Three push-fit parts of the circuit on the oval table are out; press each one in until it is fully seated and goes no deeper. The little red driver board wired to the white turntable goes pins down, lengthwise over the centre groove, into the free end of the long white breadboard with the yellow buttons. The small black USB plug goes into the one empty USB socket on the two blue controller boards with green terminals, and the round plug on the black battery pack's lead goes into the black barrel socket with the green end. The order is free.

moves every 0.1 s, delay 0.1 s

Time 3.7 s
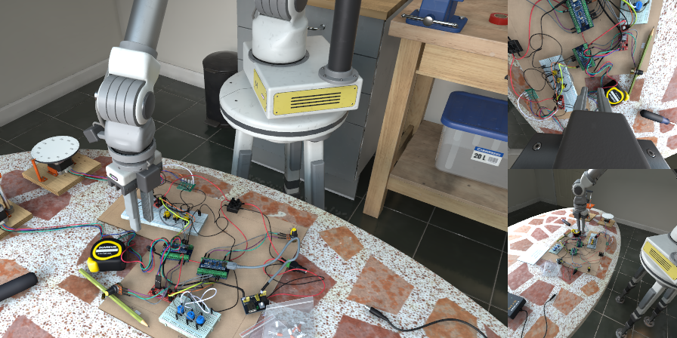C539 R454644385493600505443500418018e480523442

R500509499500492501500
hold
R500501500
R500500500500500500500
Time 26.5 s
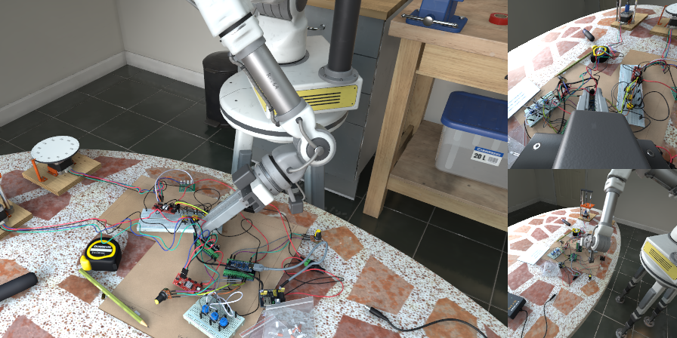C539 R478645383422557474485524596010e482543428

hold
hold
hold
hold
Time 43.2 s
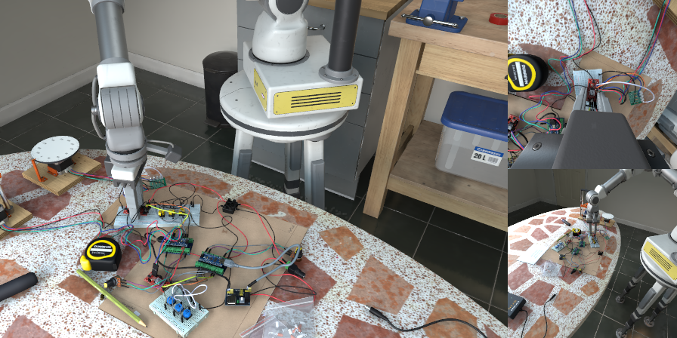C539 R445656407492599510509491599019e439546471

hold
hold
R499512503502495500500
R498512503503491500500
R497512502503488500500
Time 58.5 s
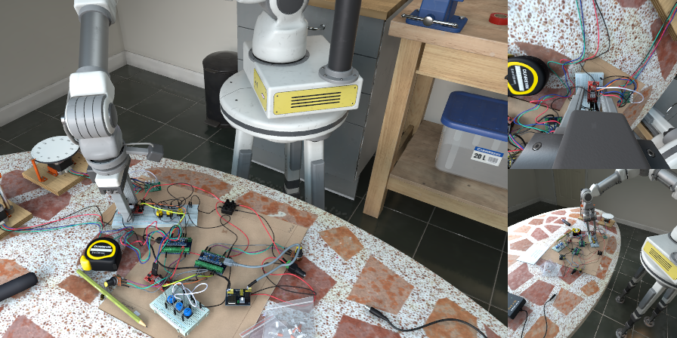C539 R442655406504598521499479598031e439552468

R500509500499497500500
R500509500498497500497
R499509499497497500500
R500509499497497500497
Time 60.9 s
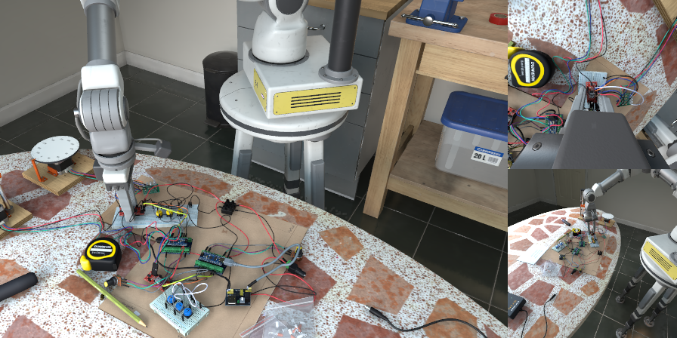C539 R443655405498599512494488599023e439548470

hold
hold
hold
R500501501499503500510
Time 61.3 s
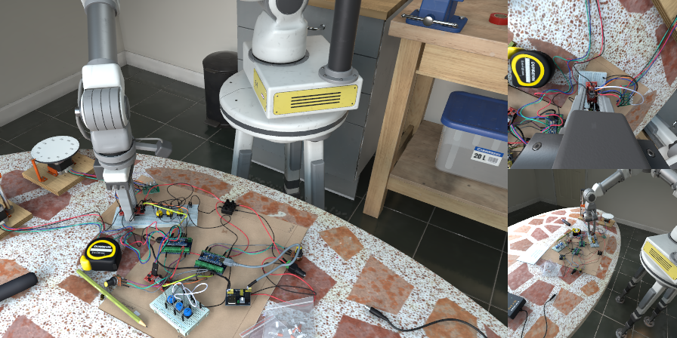C539 R443655405497599512494488599023e439548470

R500501503498507500512
R500501504497509500500
R500501504497509499506
R500501504497509499500
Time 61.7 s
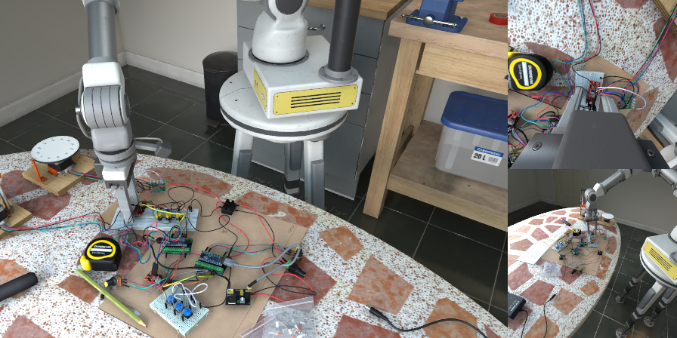C539 R443655406498599510502490599035e439547472

R500501504498509499505e497499509
R500500504498509500500e497499509
R500501504498509500500
R500500502498506500500
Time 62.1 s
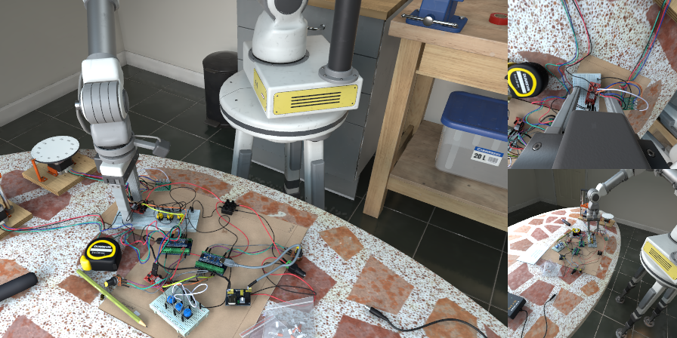C539 R443655408500600507514493599046e438546475

hold
R500500500
hold
hold
R501500500502501499495
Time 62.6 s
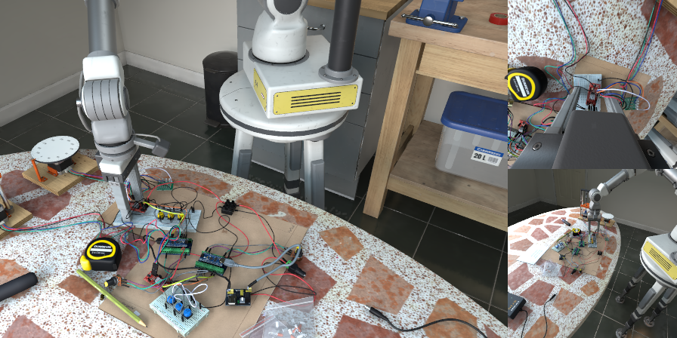C539 R443655408501600505519495598046e438545477

R503499500503503497489
R504498499503505496500
R504498499503505497494
R504498499504505497500
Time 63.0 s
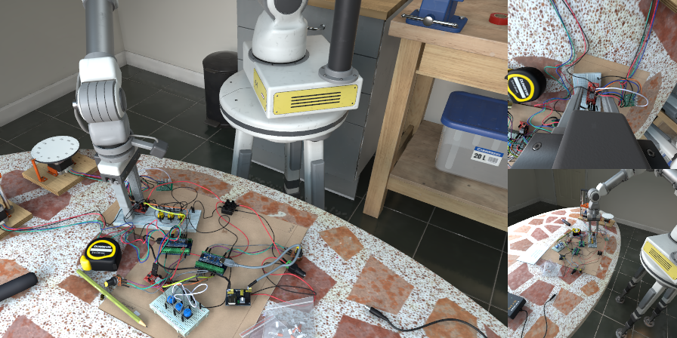C539 R444655408505600508524491597029e438547475

R503499499504505497500
R502499500
hold
hold
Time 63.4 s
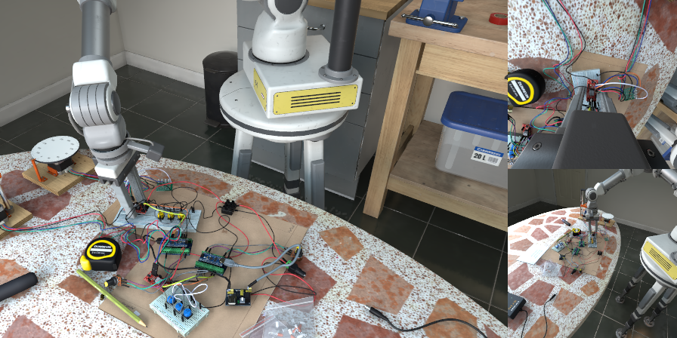C539 R445654408508599512528486595029e438548474

hold
R501500498501498502500
R502499497502496503471
hold
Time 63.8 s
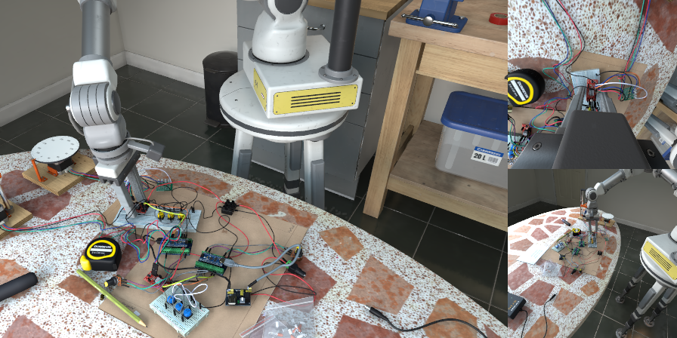C539 R445654407507599513527486595029e439547472

hold
hold
hold
hold
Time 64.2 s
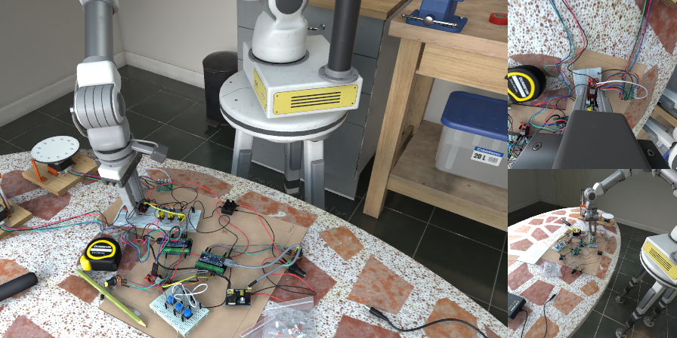C539 R446654407505599514525485596019e439547471

R499501498503499501500
R498502496505499503500
R497503495506499503500
R497503496505500503500
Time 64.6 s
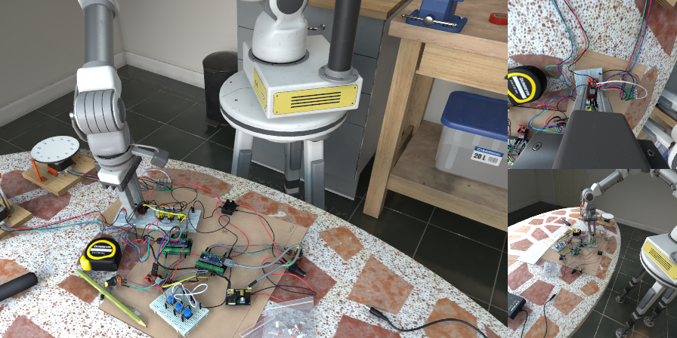C539 R445655406502598519525481595019e441548467

R498503497503500502500
R500504499
R500505500
R500507500500499500500
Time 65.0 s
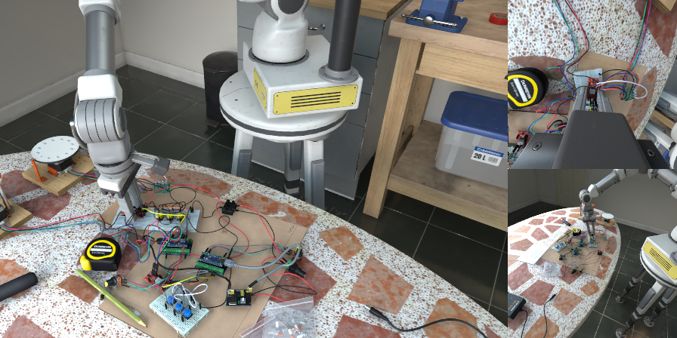C539 R445655405501598522525479594019e442549464

R499507500501497500500
R499507500501495500500
R499508500500493500500
R499508500500493500500e498507500
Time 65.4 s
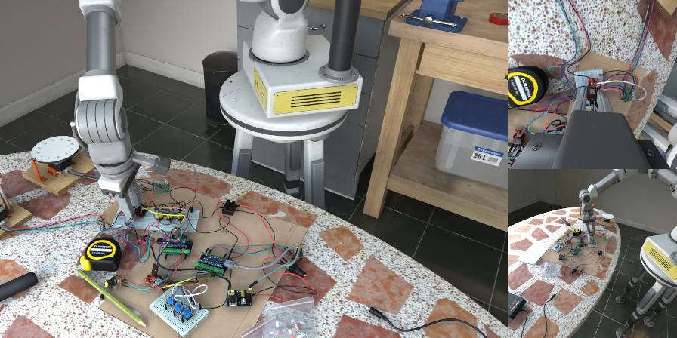C539 R444655405499598522519479596019e442549464

R499508500501493500500
R499507500501494500500
R499508500500496500500
R500508500500498500500
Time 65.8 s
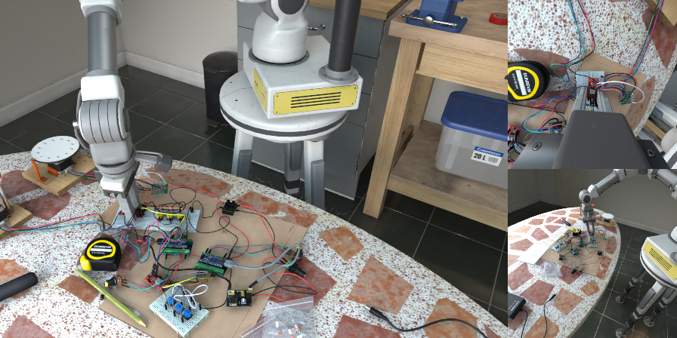C539 R444655405498598522512479597019e441549464

hold
hold
R499508500501495500500
R498508499501490500500
R498509499500488500500
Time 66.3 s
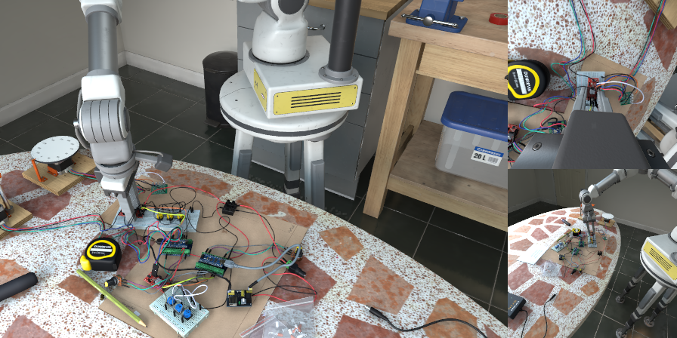C539 R444655405496597522508478597019e442549464

R498509499500488500500
R498509499500487500500
R498509499501488499500
R499510499501492498500
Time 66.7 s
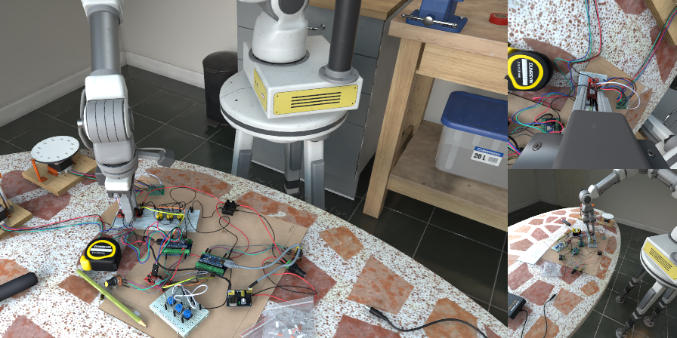C539 R443655405493598521494479597019e442549464

R500510500501496497500
R500510500501498497500
R500510500501499496500
R500510500501500496500
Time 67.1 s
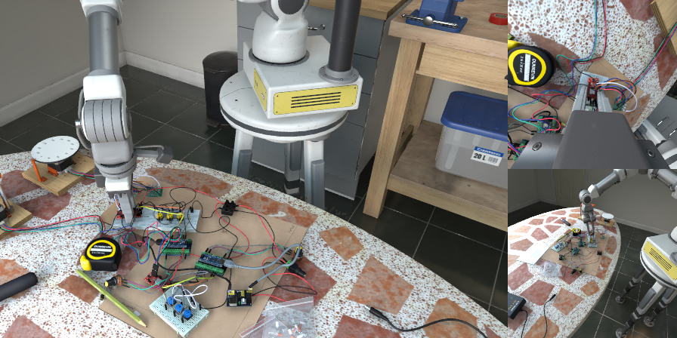C539 R442656405495598521486479597019e441550464

R500509500501500496500e495513501
R500509500501499496500
R500509501501499496500
R500509501501499497500
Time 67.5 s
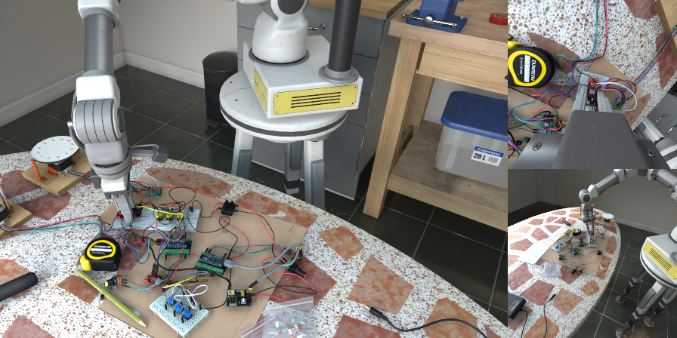C539 R442656404499598521485479597019e440552465

hold
hold
R501509501502503498500
R502509501502506498500
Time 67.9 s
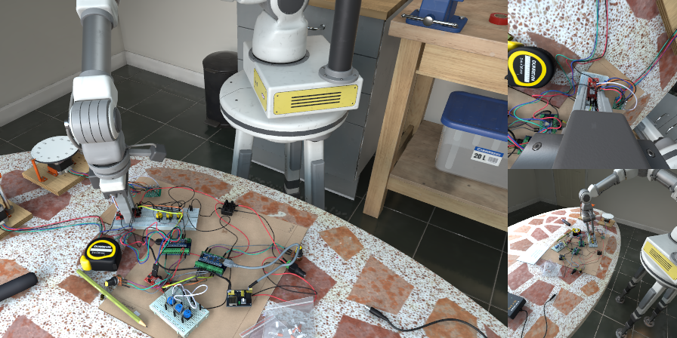C539 R442656404500598521485479597019e440552466

R502509501501507499500
R502509501501508499500
R502509500501508499500
R502509500501508499500
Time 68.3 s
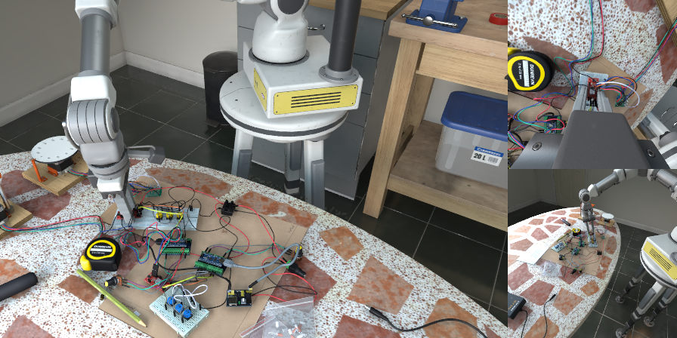C539 R443656404503598521494479598019e440552465

hold
hold
hold
R500507501
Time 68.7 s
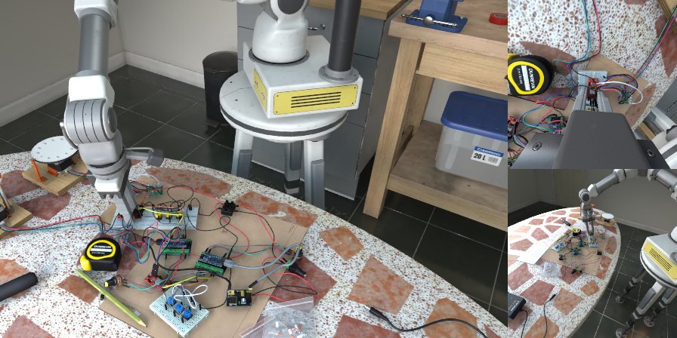C539 R443656404505598521501479598019e440552465

R500504500500500500500
R500502500498499500500
R500501500496499501500
R499501500494499501500
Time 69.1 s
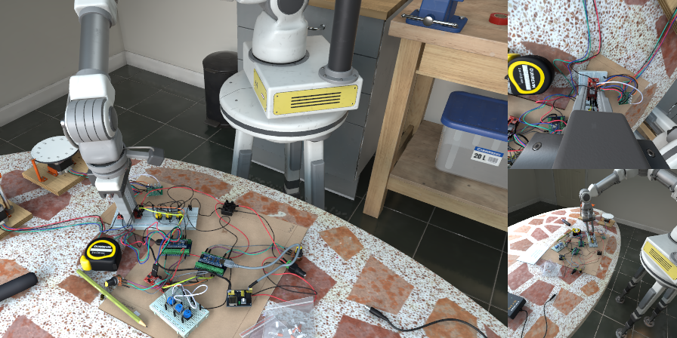C539 R443655404504598518501482598019e440551467

R499502500493500502500
R499502500491500502500e495494517
R499502500491499502500
R499501500491499501500
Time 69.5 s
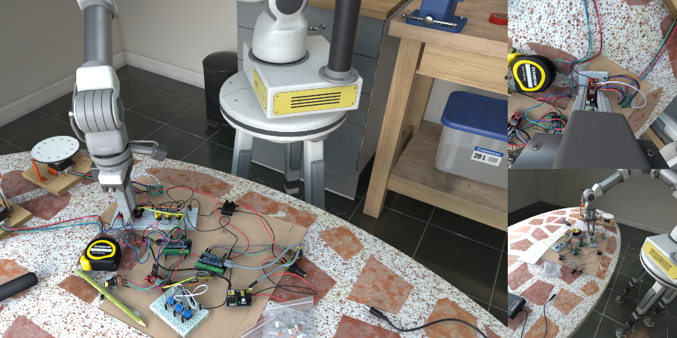C539 R443656404502600509501491600019e439549471

R499501500493499501500
R499501500495500501500
R499502500498500501500
hold
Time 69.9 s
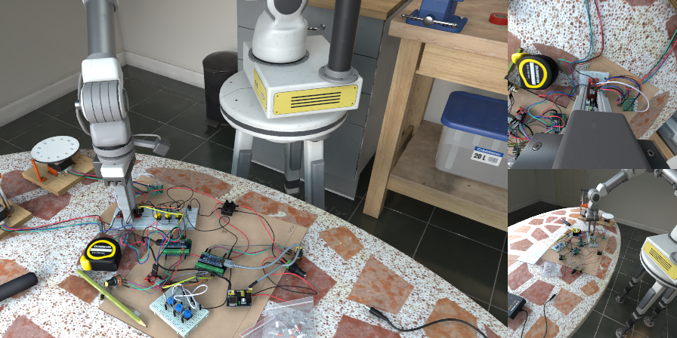C539 R443656404500600500500500600019e437547476

hold
R500503500
R500505500
R500506500
R500507500
hold
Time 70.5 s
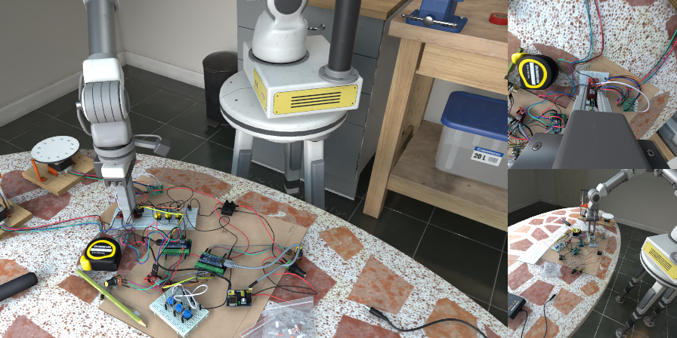C539 R443656404500600500500500600019e437547476

hold
R500508500
R500509500
R500511500
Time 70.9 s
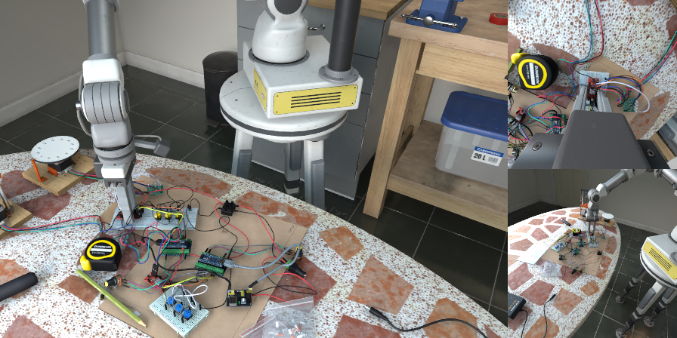C539 R443656404500600500500500600019e437547475

R500512501
hold
hold
R500508500
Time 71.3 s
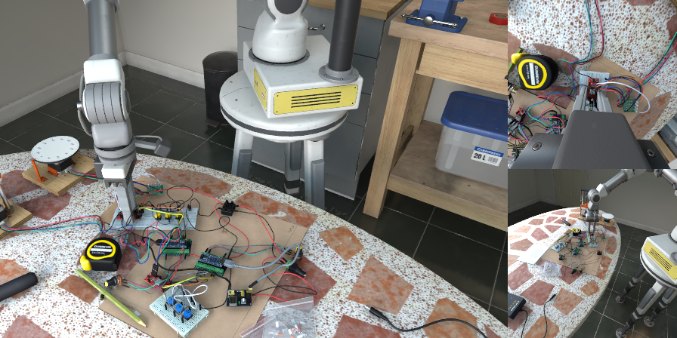C539 R443656404500600500500500600019e437547475

R500504500
R500502500
R500500500e499501502
R499500500e498502503
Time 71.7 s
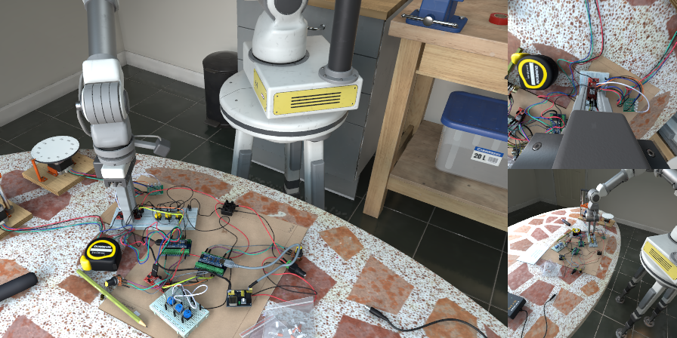C539 R443656404500600500500500600019e438547475

R498500501
hold
hold
hold
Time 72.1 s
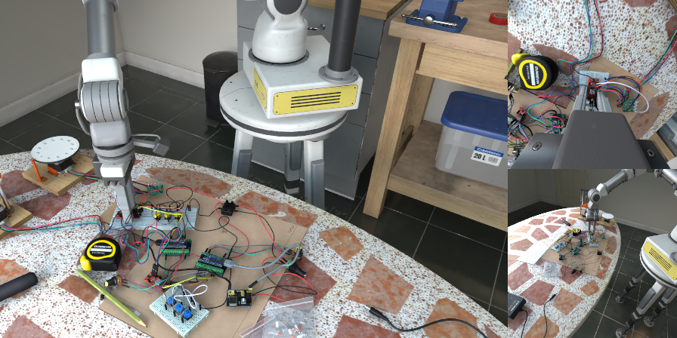C539 R442656404500600500500500600019e437547476

hold
hold
R501500500
hold
hold
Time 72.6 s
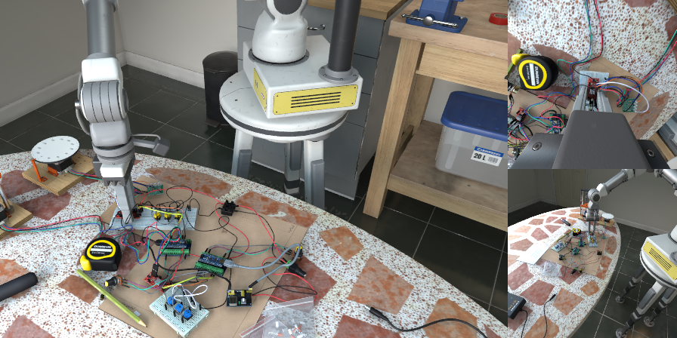C539 R443656404500600500500500600019e437547476

hold
hold
hold
hold
